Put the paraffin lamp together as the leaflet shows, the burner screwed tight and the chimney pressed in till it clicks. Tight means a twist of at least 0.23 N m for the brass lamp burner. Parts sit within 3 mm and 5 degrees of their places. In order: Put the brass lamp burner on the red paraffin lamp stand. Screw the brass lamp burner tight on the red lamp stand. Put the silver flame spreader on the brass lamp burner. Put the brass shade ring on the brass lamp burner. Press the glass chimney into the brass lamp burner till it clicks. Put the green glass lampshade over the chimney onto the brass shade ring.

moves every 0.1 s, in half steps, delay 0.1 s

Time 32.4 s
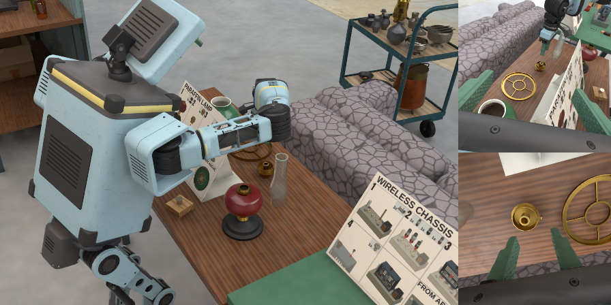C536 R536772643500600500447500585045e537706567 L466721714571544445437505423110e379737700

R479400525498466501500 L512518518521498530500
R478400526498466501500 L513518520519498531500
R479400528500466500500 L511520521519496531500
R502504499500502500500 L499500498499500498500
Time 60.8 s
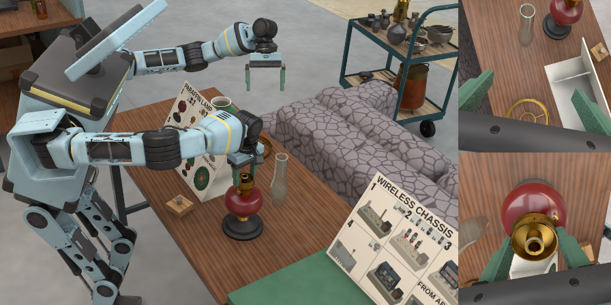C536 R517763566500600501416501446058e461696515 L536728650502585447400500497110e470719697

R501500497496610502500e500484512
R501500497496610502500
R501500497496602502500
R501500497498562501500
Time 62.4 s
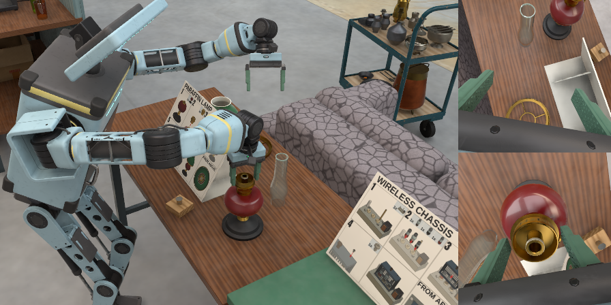C536 R518763566499600500412499453070e461697516 L536728650502585447400500497110e470719697

R500500500500390500500
R500502500501432502500
hold
R500500500500498500500
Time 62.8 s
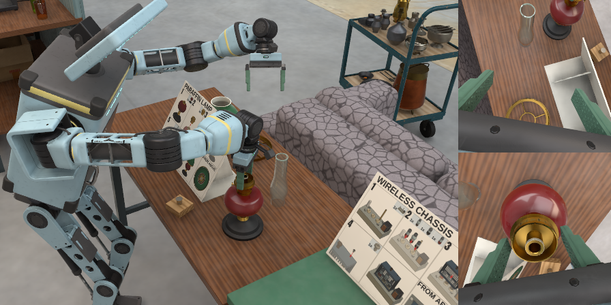C536 R518763566499600500466500406070e461698516 L536728650502585447400500497110e470719697

hold
R500500500500500500474
hold
R500500500500508500500
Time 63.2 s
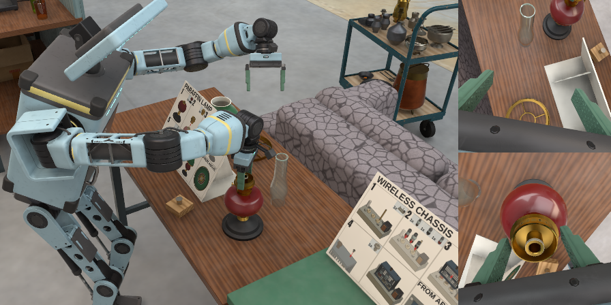C536 R518763566499600500468500405062e461698516 L536728650502585447400500497110e470719697

R500500500499538498500
R500502500499570498500
R499502498498582501500
R499504498498580501500
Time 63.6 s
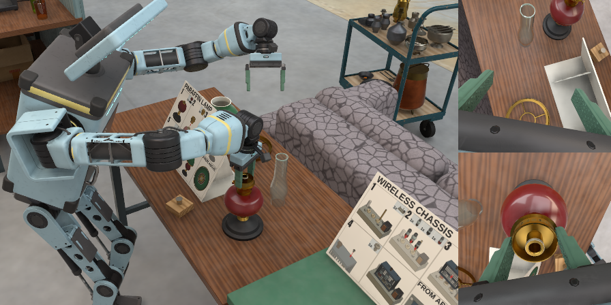C536 R518763566500600500436500423057e461698516 L536728650502585447400500497110e470719697

R497504499498562501500
R497504499498542501500
R497504499498530501500
R497504499498528501500e501490506
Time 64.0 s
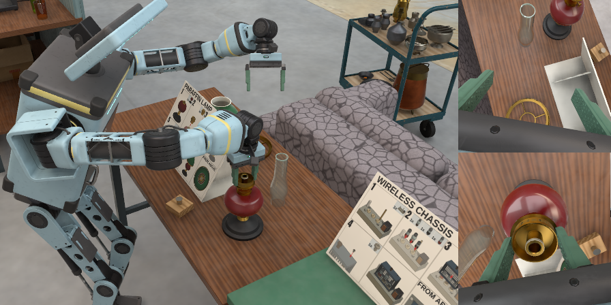C536 R518763566500600501410500456057e461697516 L536728650502585447400500497110e470719697

R497504499498530501500
R497504499498530501500
R497504499498528501500
R497504499496528502500
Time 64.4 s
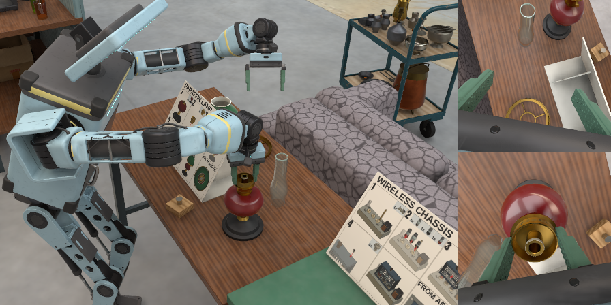C536 R518763566500600501403500475057e460695516 L536728650502585447400500497110e470719697

R497504499496522502500
R497504499498516501500
R497504499498512501500
R497504499498512501500
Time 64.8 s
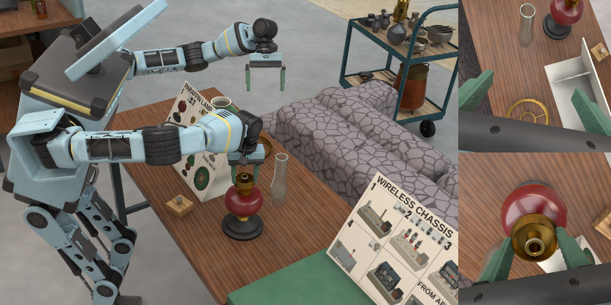C536 R518763566500600500400500490057e460694516 L536728650502585447400500497110e470719697

R500500500500496500500
hold
hold
hold
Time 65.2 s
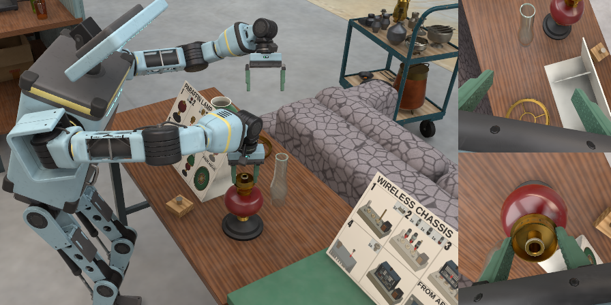C536 R518763566500600500400500492057e460694516 L536728650502585447400500497110e470719697

hold
R500500500500498500522
hold
hold
R500496500
